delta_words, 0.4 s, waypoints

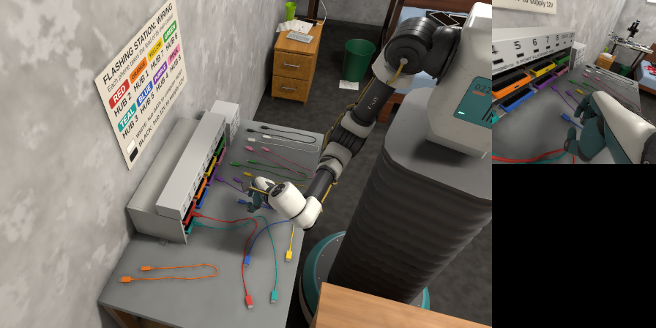R 9 912 627, -44 90 2, 6 0 100, 11, tips 17 29 106, 17 65 108, 6 43 74, -10 40 66, -21 39 59. Base. Camera 1768, 0 76 65, 100 0 0

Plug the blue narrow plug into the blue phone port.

R right 26 down 23 away 27 tipaway 0 close 1t500500500i500500500m500500500r500500500l500500500 B500500500
